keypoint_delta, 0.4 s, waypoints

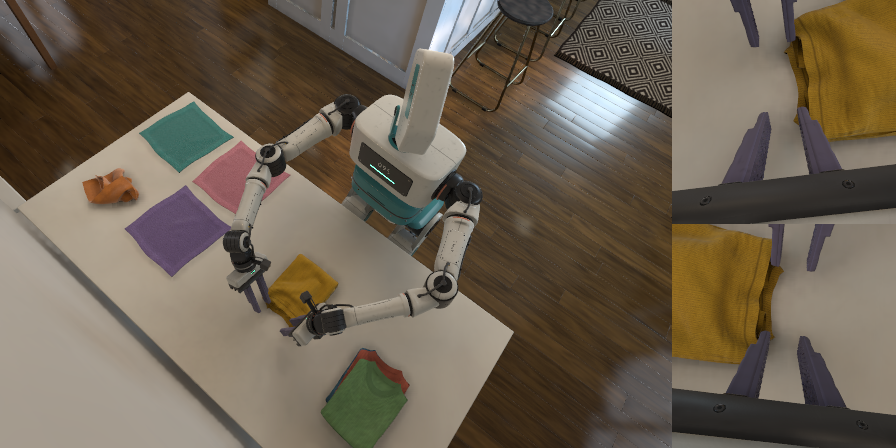R -126 1285 391, 25 87 -43, -62 -20 -76, 34. L -36 1286 319, -47 87 14, 61 20 76, 34. Base. Camera 2128, 8 88 47, 100 -9 0

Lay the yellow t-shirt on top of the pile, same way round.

R494490498494502493495497493 L499490493495501493496497493
